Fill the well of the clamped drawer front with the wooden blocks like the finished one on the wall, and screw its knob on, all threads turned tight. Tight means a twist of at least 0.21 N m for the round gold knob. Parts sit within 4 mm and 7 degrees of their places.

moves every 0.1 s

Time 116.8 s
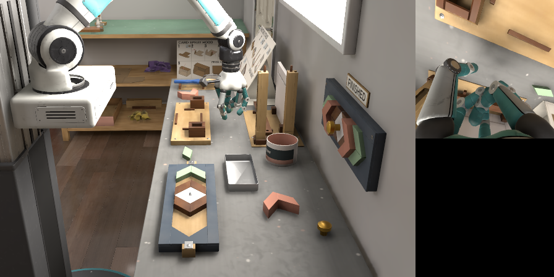C524 R521638621500600499557501582053t500466647i479507587m520528647r480528647l515505611e459505579

R502499561501525500500
R501499561501525500500
R500499561501525500500
R500499560501525500500
R500500555501523499500
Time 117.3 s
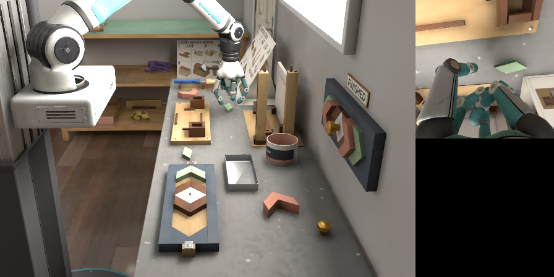C524 R522638655500600500588501547053t500466647i479507587m520528647r480528647l515505611e460520595

R500502546501519499500
R500507530501512500500
R500510514501506500500
R499507504
R499501500
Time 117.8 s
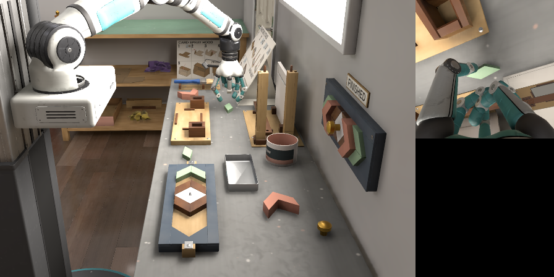C524 R522642670500600500596500528053t500466647i479507587m520528647r480528647l515505611e460532602

R499498499500500500500
hold
hold
hold
hold
R499504499l504501493
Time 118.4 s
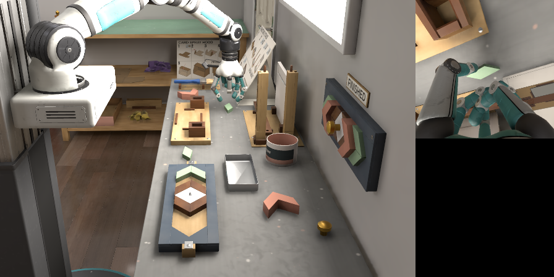C524 R522642670500600500596500528053t500466647i479507587m520528647r480528647l515505611e460533602

R499509499
R499513498l504501493
R499513498l504501494
R499512499
R499509499
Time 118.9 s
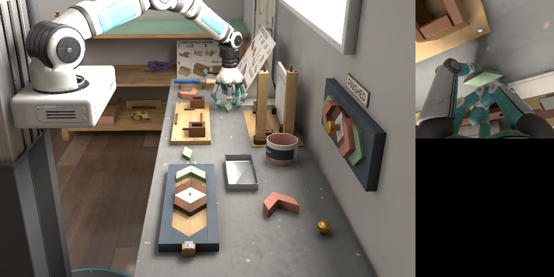C524 R522649670500600500596500528053t500466647i479507587m520528647r480528647l515505612e461537603

R499504499
hold
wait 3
Rt500503502m498497501r502497501
hold
Rt500504502
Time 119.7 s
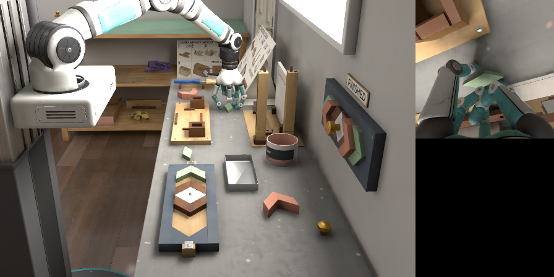C524 R522650670500600500596500528050t500467648i479507587m519527647r480527647l515505612e461537604

Rt500507500m498497501r502497501
Rt500508499
Rt500509498m498497501r502497501
Rm497496500r503496500
Rm497496499r503496499
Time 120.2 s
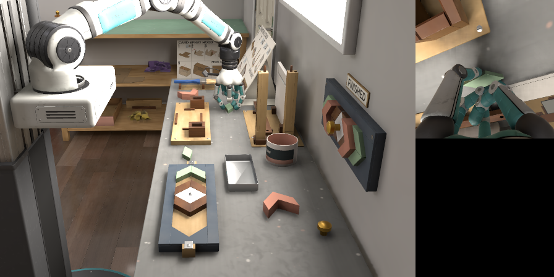C524 R522650670500600500596500528036t500478647i479507587m516522649r483523649l515505612e461537604

Rm496495499r504495499
Rm496495498r504495498
Rt500502499m496495498
Rt500505497m496493497r503494498
R499497499t500504498i501499504m499495498r501496498l502501496
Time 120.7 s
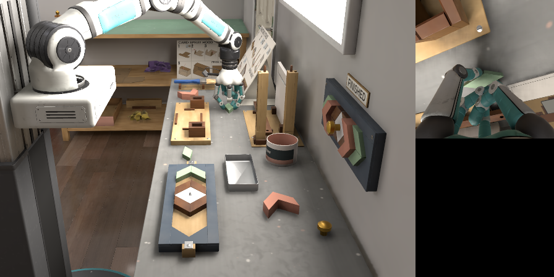C524 R522650670500600500596500528028t500478647i479507587m512518647r487518647l515505612e461537604

R499490499t500505498r501495498
R499481498t500506497m500495498
R498468493500502500500t500506497l502501496
R496461484500506500500
R493467465500513500500t500506497r500496499
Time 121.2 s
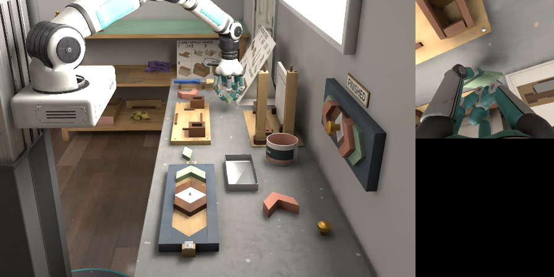C524 R522638667500600500597500524027t500478647i479507587m512517647r488518647l514505613e459527600

R490481447500519500500
R489491438500522500500
R489496437500523500500
R488499436500524500500
R488500436499524500500
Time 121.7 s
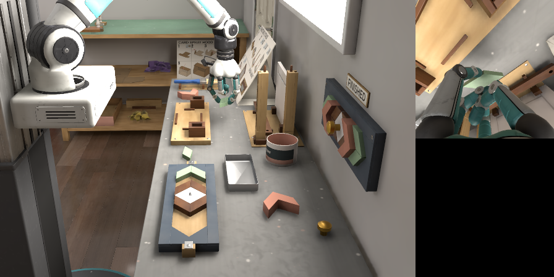C524 R516633635501600501599500484027t500478647i479507587m512517647r487518647l514505613e455505584

R488499437499523501500
R488499437500523501500
R488499436500523500500
R488499436499523500500
R488499437499523500500
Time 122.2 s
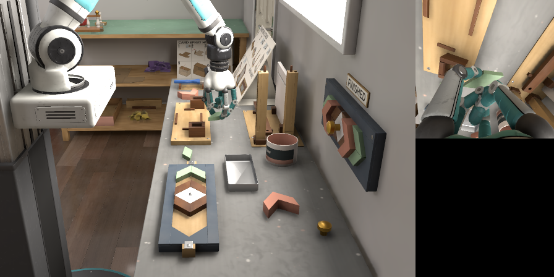C524 R510633601500600501583500444027t500478647i479507587m512517647r487518647l514505613e451493568

R489499437499523500500
R489499437499523500500
R488499437499523500500
R488499437500523500500
R488499437500523500500
